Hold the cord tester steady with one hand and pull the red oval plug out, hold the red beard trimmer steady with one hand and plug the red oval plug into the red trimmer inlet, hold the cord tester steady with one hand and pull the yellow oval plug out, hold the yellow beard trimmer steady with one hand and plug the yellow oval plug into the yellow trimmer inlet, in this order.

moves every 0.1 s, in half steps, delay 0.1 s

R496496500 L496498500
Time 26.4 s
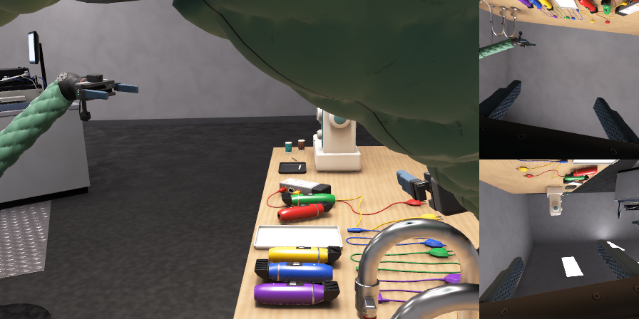C513 R571544413502507600402519500110e490479280 L416527582586507449552496586110e291594542

R498486508 L506500500506500500500
R499468522 L518500499514502501500
R498450538 L532502500520504503500
R497434550500500500466 L542504500526504503460
R497430562498500500500 L548504499530504504460
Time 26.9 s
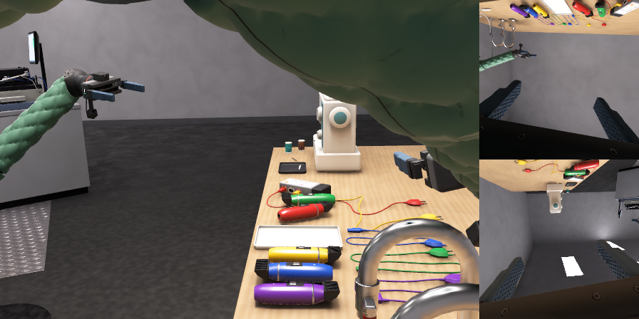C513 R572534420502507600402519500089e491479281 L424528582584516448554485583089e295591547

R496436570496498498500 L552506499534506504460
R492456578492496496500 L552506501536506504460
R487484587486494495500 L552508501534506506476
R485498595482492495500 L554508499534508506500
R485502593482492493500 L554508501534508506500
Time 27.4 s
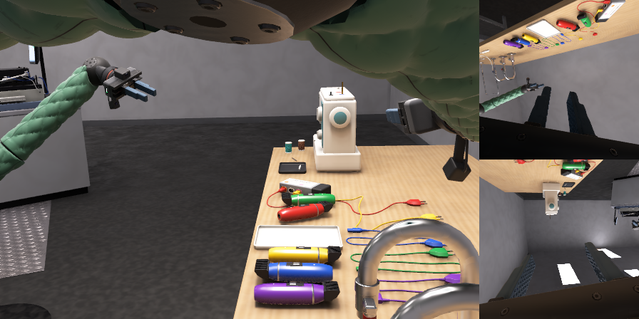C513 R570526444497517598403522493076e500484290 L439531582579536451560462570025e305582558

R485500593482492493500 L552508501534508506500
R485500593480492493500 L550510501534508504500
R483500595480492493500 L552510501534508504500
R483502593482492493500 L552510501534508506500e557472523
R485504593482492495500e555520589 L552510501534510508500
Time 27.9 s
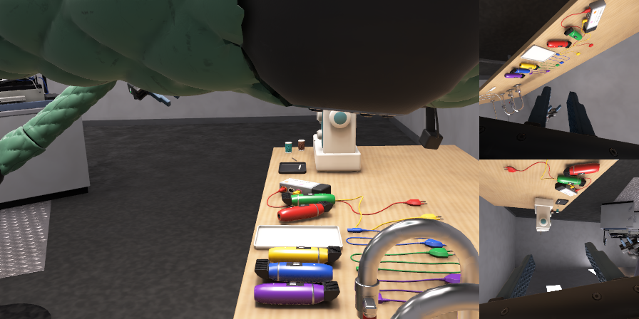C513 R567528470491535593405526481076e513492307 L455534582573555460568445549025e317574566

R485506593480492495500 L552512501534510508500
R485504595480490493500 L552512503534510506500
R483508593482490493500 L552514503534512506500
R485510591482490495500 L552512503534512508500
R485512593482490495500e544502617 L552512503534512508500
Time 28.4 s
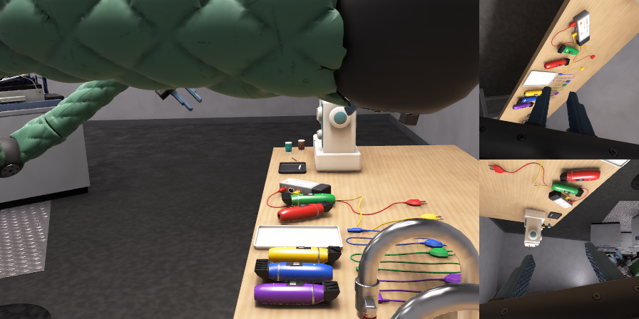C513 R564531497484551585409526468076e526495331 L471539583565571472576439522025e330565572

R485512593482490495500e539498620 L550514503532512508500
R485512591482488495500e533502622 L550516503532512510500
R483516591482488495500e527502622 L550514501532512510500
R483520589482488497500e523502627 L550514503532512508500
R483520591484488497500e517502629 L550516503532514510500
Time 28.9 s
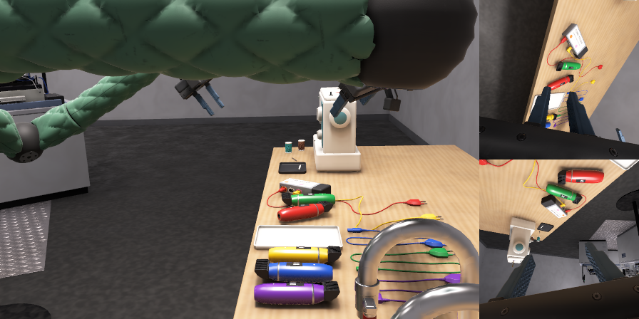C513 R561536522477565573414522453076e534493361 L486544584556582488582443494025e343556575

R485522591484488497500 L550516505532514510500
R487522587484488497500 L550516503532514510500
R483524587484486497500 L550518503531514512500
R483526585484486497500 L548516503529514512500
R485528587484488497500 L548518503529514512500
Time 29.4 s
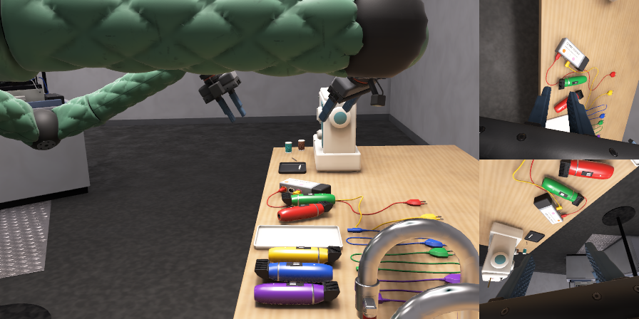C513 R557544547469575558422515439076e535493394 L501550585546589507585459467025e358547576

R485528587484488497500 L548518503529516512500
R485526587484486497500 L548518503529516512500
R485524585484486497500 L548518503529514514500
R486524581486488497500 L548518503529514514500
R486522577488488497500 L548518503529516514500
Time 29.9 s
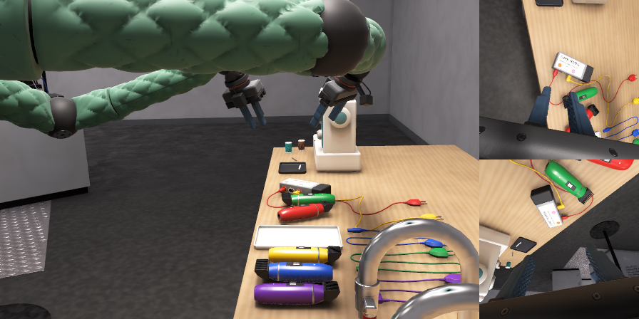C513 R555553572463583542431506428076e526495430 L516557586537589526582482446025e372538573

R488520567488490497500 L542518502527514514500
R489516555490492497500 L536512500522512509500e555474479
R490512541492494498500 L526508501516510507500e541480482
R491504524 L512500503510506505500
R492498508498500498500
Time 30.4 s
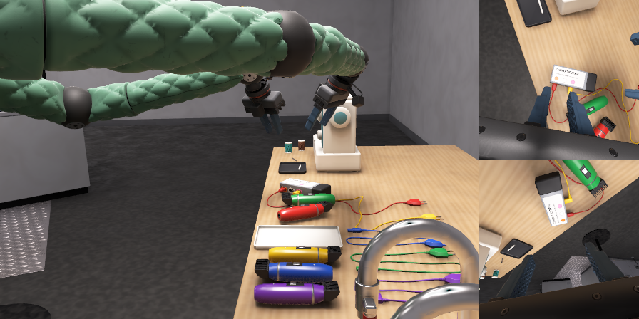C513 R553558586461586532436500423076e513496455 L525561587532587538577500436025e382532571

R498496496 L498496498
hold
R496496498500500500500
hold
hold
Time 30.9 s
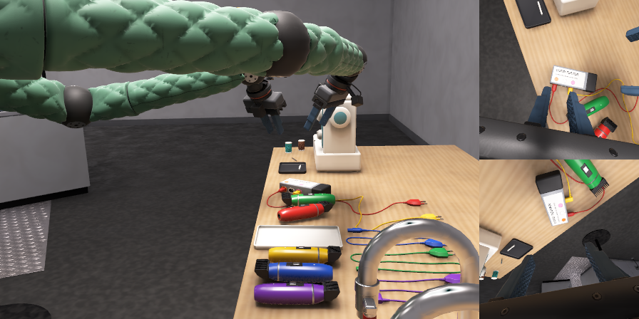C513 R553558586461587532436500423076e513496456 L525561587532587538577500436025e382533570

L496496498
L496494498
hold
L496496500
hold
R494498498
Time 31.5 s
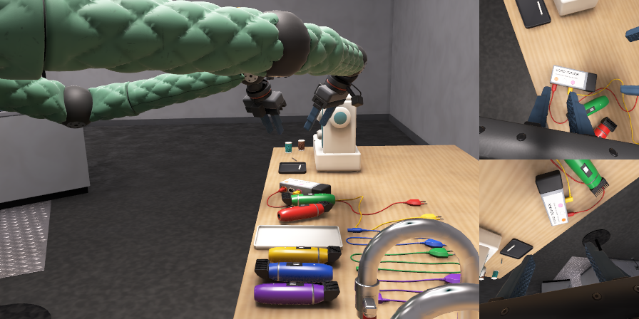C513 R553558586461587532436500423076e513496456 L525561587532587538577500436025e382533571

R494504498e465518548 L498504500e515508491
R494516496e465530548 L498516500e515520491
R496526498e465546548 L496530498e513534491
R496538498e463558548 L496540500e513544491
R496548498e463562548 L498548500e513548489
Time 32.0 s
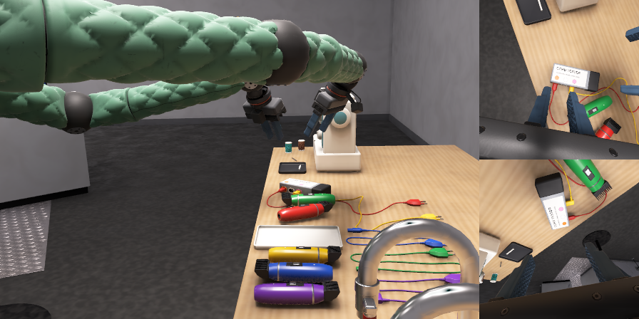C513 R553565586461587532436500423076e513502456 L525568587532587538577500436025e382539570

R494546498e463560548 L498546500e513546489
R494536498e465554546 L496536498e513542491
R494534496e465554546 L496534498e513540491
R494530496e466552544 L498532500e515538491
R494530496e465552546 L498532500e515538491
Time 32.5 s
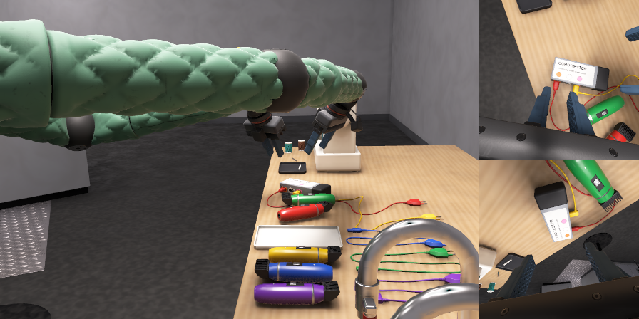C513 R553577586461587532436500423076e513514456 L525580587532587538577500436025e382551570

R496532498e465552546 L498534500e513538491
R496538498e465554546 L496536500e513542491
R496534498e468554544 L498534500e513542491
R494536498e468556544 L498538498e513544491
R494534498e468556544 L498536498e513542491
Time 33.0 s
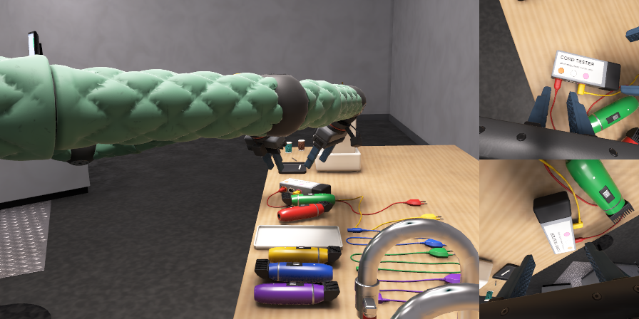C513 R553588586461586532436500423076e512524456 L525591587532587538577500436025e382562570

R496534496e468556544 L496534500e513542491
R496530496e468550542 L496528500e512538493
R494520498e470544540 L498522500e512532495
L498508500e512518493
R496496496
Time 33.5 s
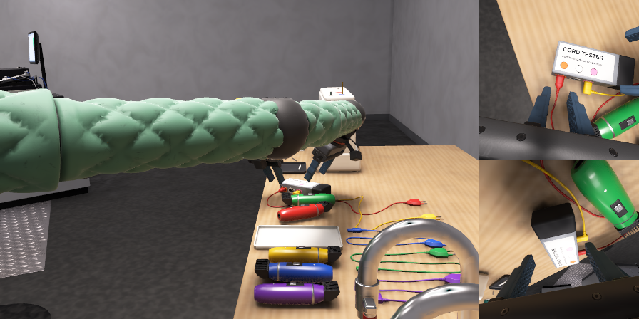C513 R553596586461587532436500423076e513533456 L525599587532587538577500436025e382570571

R496494496
hold
hold
hold
R494496496 L498498498
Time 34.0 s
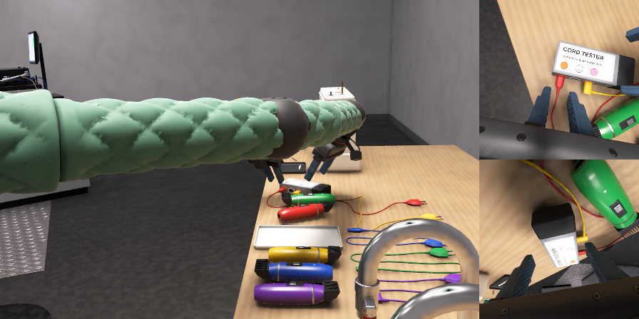C513 R553595586461587532436500423076e513533456 L525598587532587538577500436025e382570570

L496498496500498498500
R494494496500498498500
hold
hold
hold
R488516503 L502510504
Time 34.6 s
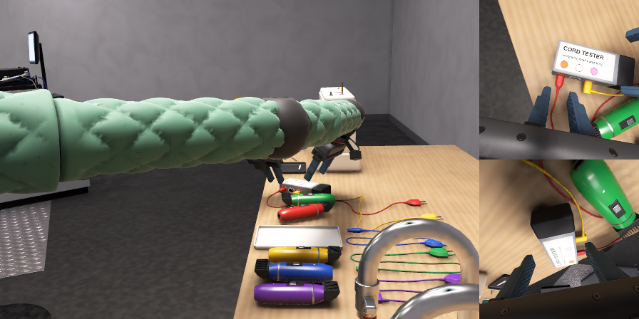C513 R552595585462587532437500422076e513532456 L524599586532587539578500437025e382570570

R479534509 L507524510
R477538513 L509532515
R481530511 L509532517
R486518505 L509528515502500500500
R492502498500502500500 L505518510
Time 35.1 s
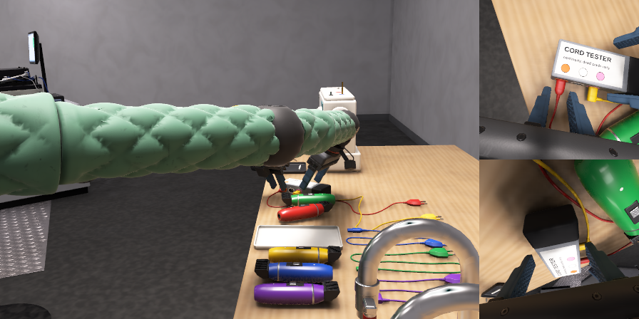C513 R549604589461587531437500422076e510537459 L527607590532587539577500437025e384573568

R494496496 L502508504
R496496496500500500500
L498498500
R496496498
hold
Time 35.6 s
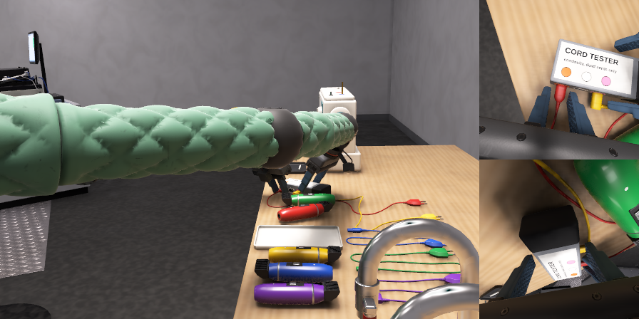C513 R549605588461587532437500423076e510537459 L528609591532586539578500437025e384573567

R496494498500500500460 L498496500500500500474
R496494498500500500460
R494496498500500500460
R494496496500500498460
R494496496500500498490
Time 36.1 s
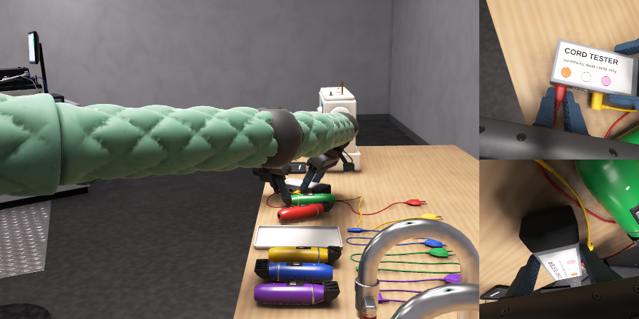C513 R549604589461586532437500423060e510537459 L528609591531586539578500437014e384573567

R496496496500500500490
R496496498500500500490 L498496498
L496496496
R494496498 L494496494500498500500
L492496494498496500500
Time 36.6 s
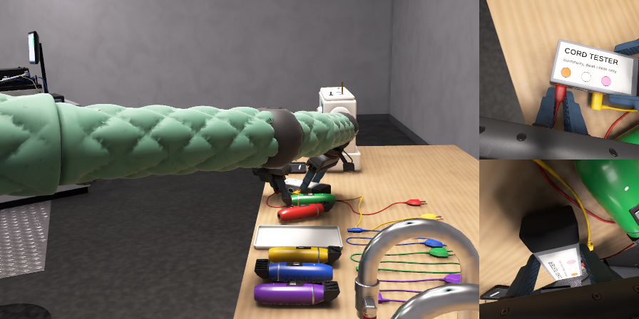C513 R548604588461587531437500422060e510537459 L528609591531586540578500437014e384573567

L492496492498496500500
L493498490500496500500
L491498489
L491498487
L489498487
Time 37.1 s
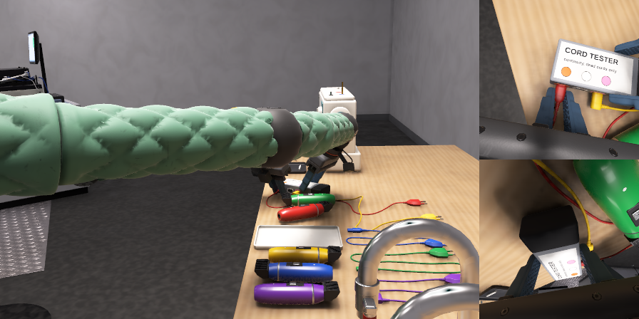C513 R548604588460587530439499421060e510537459 L527609589531586541580500439014e384574567

L489498487
L489498487498502500500
L490496491498504500500
hold
L496496498
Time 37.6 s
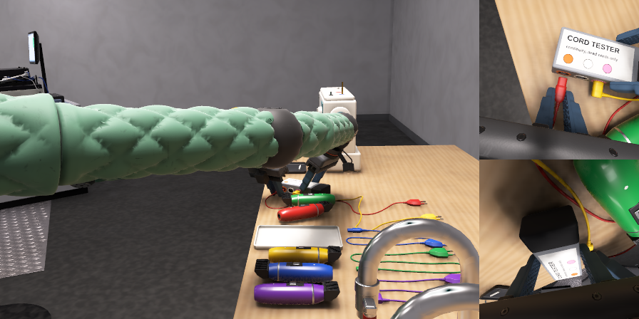C513 R548604588461587532436500423060e510537459 L525609587531587539579500438014e382575568

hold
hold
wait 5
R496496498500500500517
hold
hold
